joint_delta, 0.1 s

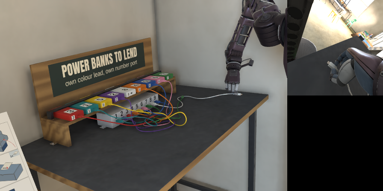R joints 58 139 -136 104 -9 47 29, -39 -420 887, 0 0 -100, 76 65 0, 2, tips 14 28 90, 15 48 92, 5 36 55, -8 33 50, -18 33 45. Torso joints 692. Base. Camera 978 532 1322, -47 -83 -29, -85 51 -9

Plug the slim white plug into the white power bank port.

R454496542498467550470498t501510495i502490494m500500499r500500499l500500499 B500500500
